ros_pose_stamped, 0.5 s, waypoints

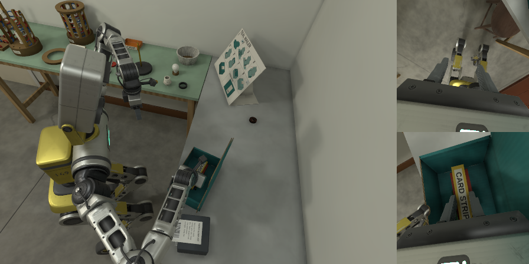R 437 -170 60, 41 43 -81, 72 -69 0, 28. L 240 121 202, 0 0 -100, 0 -100 0, 63. Base. Camera 263 -566 907, 23 57 -79, 96 -29 7
right_pose: {position: {x: 0.4369, y: -0.1704, z: 0.0604}, orientation: {x: -0.874, y: -0.375, z: -0.285, w: 0.122}}
right_gripper: {position: 0.0282}
left_pose: {position: {x: 0.2396, y: 0.1207, z: 0.2022}, orientation: {x: -1.000, y: -0.002, z: 0.000, w: 0.000}}
left_gripper: {position: 0.0628}
base: {forward: 0.0000, left: 0.0000, turn_left: 0.000}

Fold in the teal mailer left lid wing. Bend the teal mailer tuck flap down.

right_pose: {position: {x: 0.4371, y: -0.1700, z: 0.0751}, orientation: {x: -0.875, y: -0.374, z: -0.283, w: 0.122}}
right_gripper: {position: 0.0392}
left_pose: {position: {x: 0.2396, y: 0.1210, z: 0.2014}, orientation: {x: -1.000, y: 0.003, z: 0.000, w: 0.002}}
base: {forward: -0.0001, left: 0.0000, turn_left: 0.000}
